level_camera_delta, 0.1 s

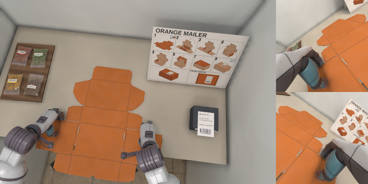R 32 990 87, -2 99 -11, 13 11 99, 57, tips 21 20 153, 29 99 155, 6 96 154. L -399 991 146, -1 99 -10, -13 -10 -99, 56, tips 21 -20 153, 30 -97 155, 6 -96 154. Base. Camera 1895, 0 95 31, 100 0 0

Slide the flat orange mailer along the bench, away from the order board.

R500504498498500500499t500500500i501496500m500500500 L498504492498499500499t500500500i500502499m500500500 B500500500
